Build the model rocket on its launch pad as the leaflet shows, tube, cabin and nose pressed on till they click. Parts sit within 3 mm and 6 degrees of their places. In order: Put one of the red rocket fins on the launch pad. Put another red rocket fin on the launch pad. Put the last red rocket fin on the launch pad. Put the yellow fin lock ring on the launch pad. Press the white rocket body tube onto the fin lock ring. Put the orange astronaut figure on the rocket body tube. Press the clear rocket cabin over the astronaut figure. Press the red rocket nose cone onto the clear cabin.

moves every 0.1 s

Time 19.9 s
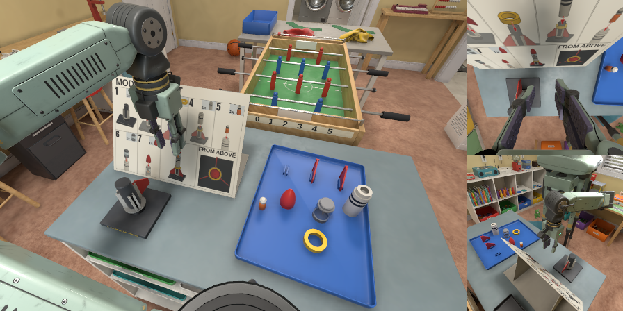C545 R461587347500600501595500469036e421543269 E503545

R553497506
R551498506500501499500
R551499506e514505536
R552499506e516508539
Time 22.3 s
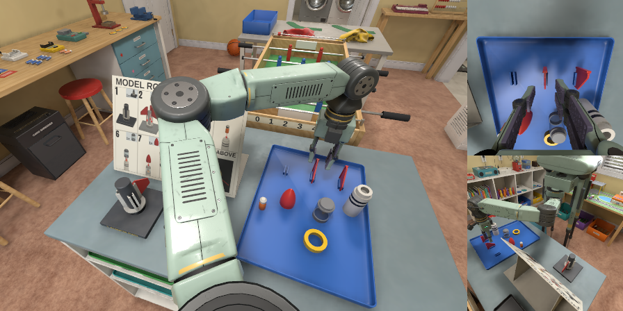C545 R564613359500600500594500466036e478554330 E503545

hold
R500512500
R500525499500500500485
R499529499
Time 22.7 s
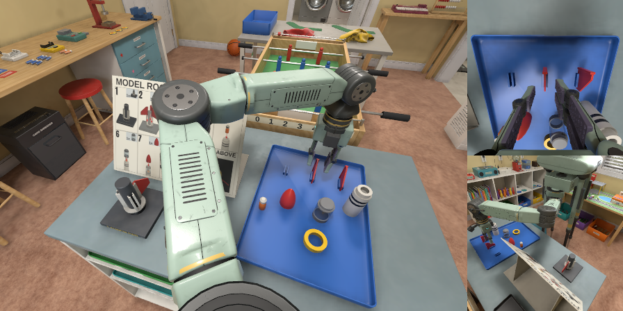C545 R564618358500600500594500466035e478556331 E503545

R499526499
R500521500
R500517500
R500509500
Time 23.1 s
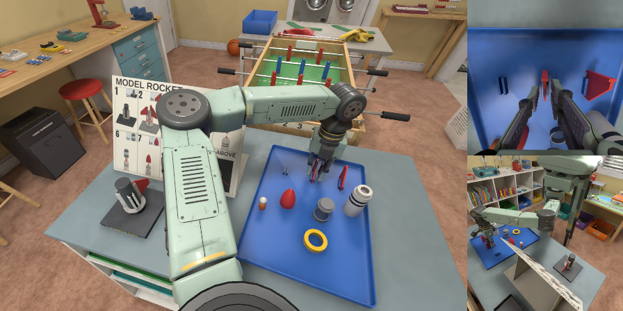C545 R564628358500600500594500466021e477561331 E503545

R500503500
hold
R500500500500500499479
hold
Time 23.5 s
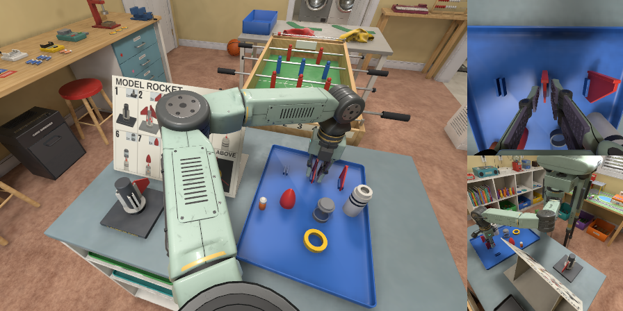C545 R564629358500600500594500466021e477561332 E503545

hold
hold
hold
hold
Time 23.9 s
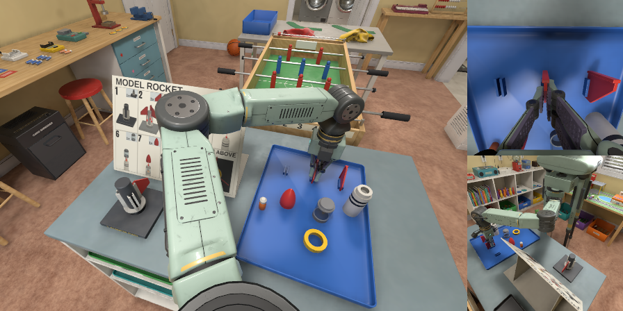C545 R564629358501600500594499466003e477561331 E503545

hold
hold
hold
hold
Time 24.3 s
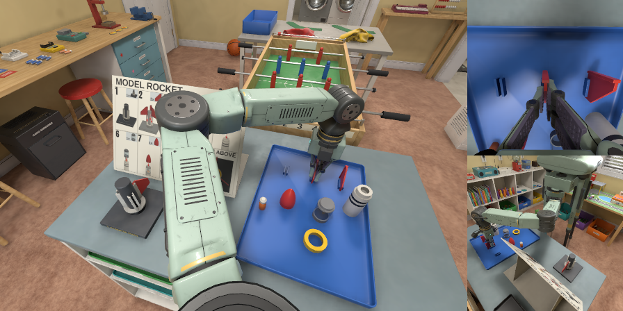C545 R564629358501600500594499466003e477561331 E503545

R500488500
R500475500
R500466500500502500500
R498463499500505501500
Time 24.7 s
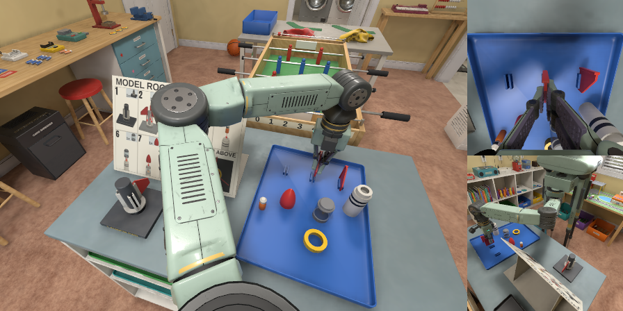C545 R563618358501600500593499464003e477557331 E503545

R488461497500509501500
R475463493500511500500
R462473489500511500500e465493485
R452486486499510500500
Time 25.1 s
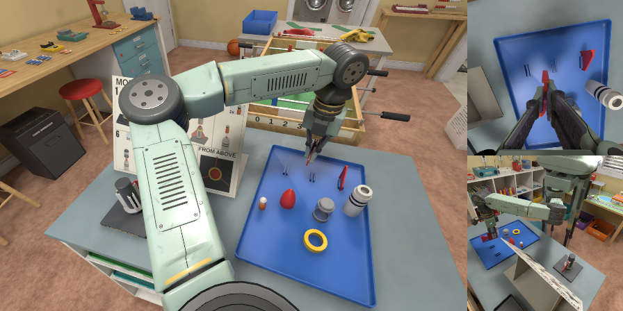C545 R551604355501600501587500450003e468551326 E503545

R448494485499510501500
R447496485499509501500
R447497484499509501500
R448498484499509500500
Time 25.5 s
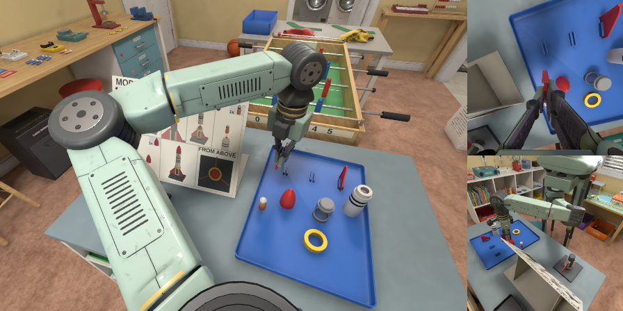C545 R529602348501600500579500438003e448552315 E503545

R448497485499509500500
R447497485500510501500
R447497485500510501500
R447497484499509501500e467498454
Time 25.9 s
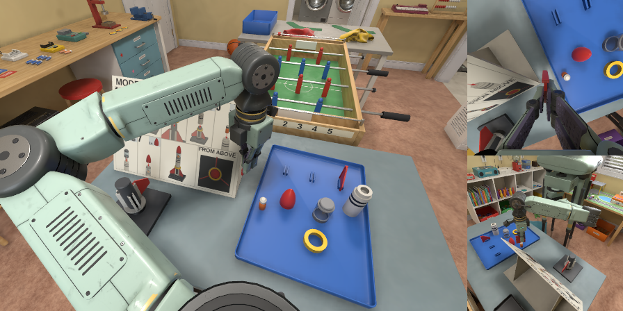C545 R507601342501600501569500428003e431556299 E503545

R448497485499509500500e471497452
R448497485499509501500e474496450
R447497485499509501500e478496449
R447497484500510501500e482499450
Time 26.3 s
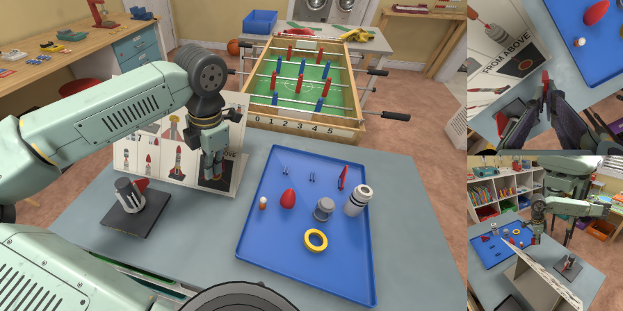C545 R484599335500600500559500419003e420554277 E503545

R448496484500510500500e486496449
R448496485499509500500e489499452
R447496485499509501500e493496452
R448497485500509501500e497495455
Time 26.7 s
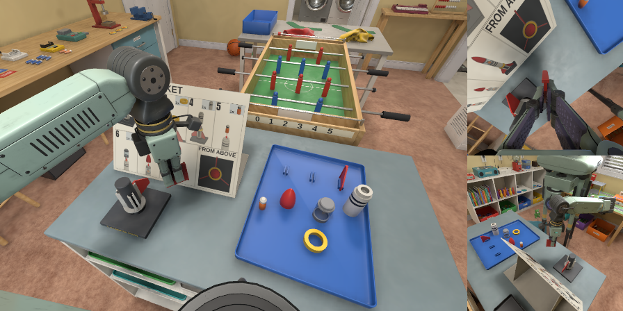C545 R462598328501600500547499412003e415554256 E503545

R448496485500509501500e498498458
R449497485500510500500e502495461
R447497485499510500500e503496465
R449496485499509501500e502501471
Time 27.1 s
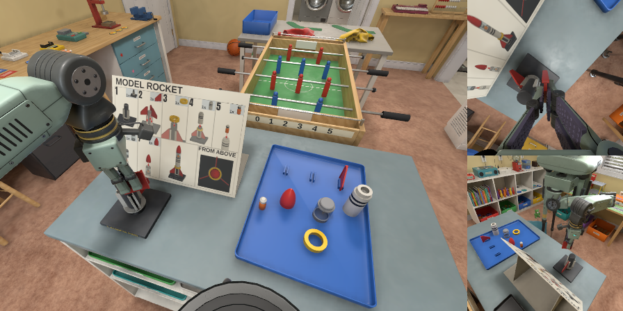C545 R439596322501600499534499406003e415553239 E503545

R452496486500509501500e505495474
R458497488500508501500e505494479
R466497490500506501500e503498486
R476499493500504501500
